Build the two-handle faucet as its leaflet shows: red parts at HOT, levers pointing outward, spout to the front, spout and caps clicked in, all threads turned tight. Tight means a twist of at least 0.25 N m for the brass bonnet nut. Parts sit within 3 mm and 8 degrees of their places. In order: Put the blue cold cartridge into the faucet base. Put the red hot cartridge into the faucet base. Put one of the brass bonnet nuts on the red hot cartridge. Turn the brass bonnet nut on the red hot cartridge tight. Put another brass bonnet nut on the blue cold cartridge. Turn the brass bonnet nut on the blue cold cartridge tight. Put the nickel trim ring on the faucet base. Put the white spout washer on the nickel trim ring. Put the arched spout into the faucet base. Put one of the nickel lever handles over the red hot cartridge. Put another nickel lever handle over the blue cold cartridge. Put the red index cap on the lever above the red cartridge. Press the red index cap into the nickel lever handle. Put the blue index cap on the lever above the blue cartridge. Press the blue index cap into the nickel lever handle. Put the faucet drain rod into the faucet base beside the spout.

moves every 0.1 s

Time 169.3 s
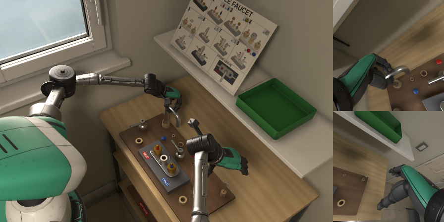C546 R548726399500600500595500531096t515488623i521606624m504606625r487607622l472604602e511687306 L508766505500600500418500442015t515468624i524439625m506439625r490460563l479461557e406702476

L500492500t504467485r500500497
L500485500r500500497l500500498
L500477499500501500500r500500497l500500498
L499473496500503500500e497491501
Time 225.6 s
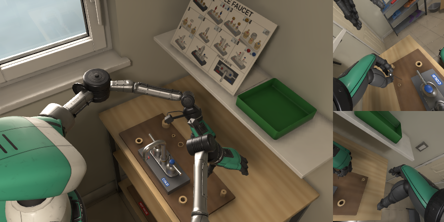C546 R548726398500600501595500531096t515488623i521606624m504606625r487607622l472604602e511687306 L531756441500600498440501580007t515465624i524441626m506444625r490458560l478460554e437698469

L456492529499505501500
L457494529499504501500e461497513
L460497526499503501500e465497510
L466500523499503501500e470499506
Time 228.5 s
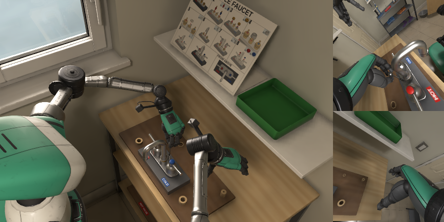C546 R548726398500600500595500531096t515488623i521606624m504606625r487607622l472604602e511687306 L506766458503600493446507584007t515465624i524441626m506444625r490458559l478460554e414701475

L500503500i499505498
L500503500
L500502500
L499502500
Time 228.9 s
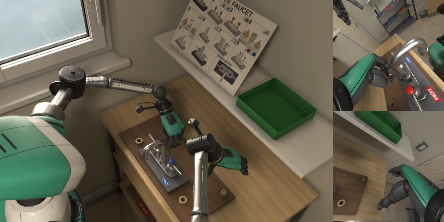C546 R548726398500600500595500531096t515488623i521606624m504606625r487607622l472604602e511687306 L506767458503600493446507584007t515465624i524442625m506445625r490458559l478460554e414702475

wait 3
Lt500497499i499502499m500501499
L500501500t500501500i500501500m500501500
L500500500i500499500m500499500
L500498499t500501500i500498500m500498500
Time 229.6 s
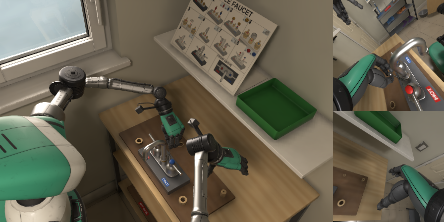C546 R548726398500600500595500531096t515488623i521606624m504606625r487607622l472604602e511687306 L506768458503600493446507584009t515467625i524441626m506445625r490458559l478460554e414702475

L500491499t500502500i500497500m500497500
L500483500t500503500i500497500m500496500
L500471501501498501500t500508500i500492500m500490500r500500502l500500502
L499459501501497501500t500512500i500488500m500485500r500501504l500500503
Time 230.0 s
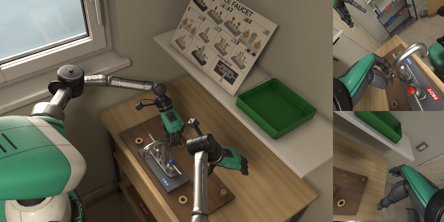C546 R548726399500600500595500531096t515488623i521606624m504606625r487607622l472604602e511687306 L506761458502600494445506583017t515470625i524437625m506439625r490458560l478460554e413700475

L497449502501496501500t500511500i500489500m500487500r500501504
L495445504502494501500r500502503e490485502
L492447509502493501500m501497500r500501503l500500502e488485501
L488454514502494501500r500500502
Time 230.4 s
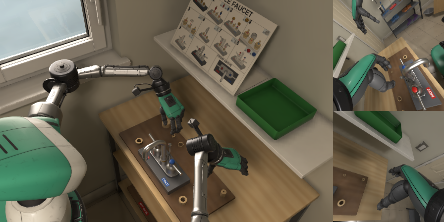C546 R548727398499600500595500531096t515488623i521606624m504606625r487607622l472604602e511688306 L504740460501600497438504579040t515481625i524426625m506426625r490460564l478460557e408695476

L483468519501495501500
L479484522501496502500r500500501l501500501
L477497525501496501500
L479505524501497501500l501501501
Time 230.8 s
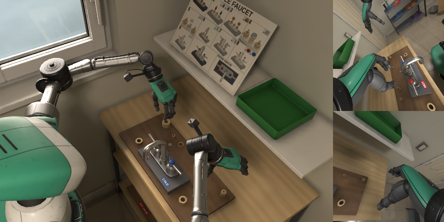C546 R548726398500600501595500531096t515488623i521606624m504606625r487607622l472604602e511687306 L497731467500600498434502575040t515481625i524426625m507426625r490460566l478460559e401694476

L484508518501498501500
L490506511
hold
L499501501
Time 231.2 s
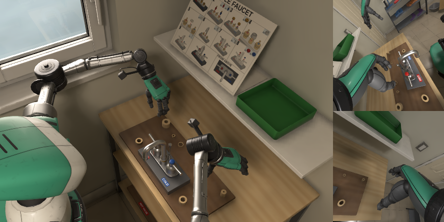C546 R548726399500600500595500531096t515488623i521606624m504606625r487607622l472604602e511687306 L491734474500600499432501573040t515481625i524426625m507426625r490460566l479461559e397695476

hold
hold
hold
hold
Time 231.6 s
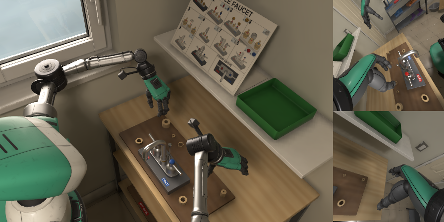C546 R548726398500600500595500531096t515488623i521606624m504606625r487607622l472604602e511687306 L491734474500600499432500573040t515481625i524426625m507426625r490460566l479461559e397695476

hold
hold
hold
hold
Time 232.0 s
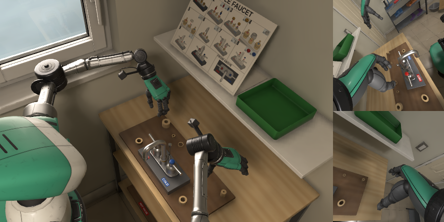C546 R548726398500600500595500531096t515488623i521606624m504606625r487607622l472604602e511687306 L491734474500600499432500573040t515481625i524426625m507426625r490460566l479461559e397695476

done
